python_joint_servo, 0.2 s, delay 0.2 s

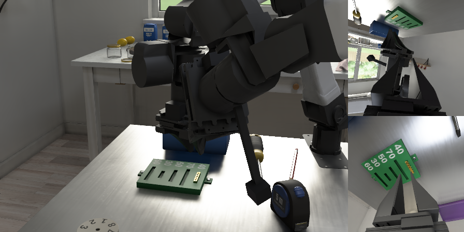R joints 36 25 85 69 91 -28, 354 -115 72, 2 -2 -100, -90 43 -3, 19. L joints 31 -14 127 12 61 -19, 340 47 158, 37 -79 -49, 91 42 1, 24. Camera 320 600 375, 10 -94 -32, -99 -11 0
right.servo_j([0.636, 0.439, 1.481, 1.212, 1.596, -0.494])
right.gripper.move(0.019)
left.servo_j([0.547, -0.248, 2.212, 0.207, 1.066, -0.329])
left.gripper.move(0.024)

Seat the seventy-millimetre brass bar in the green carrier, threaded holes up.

right.servo_j([0.521, 0.376, 1.556, 1.199, 1.603, -0.335])
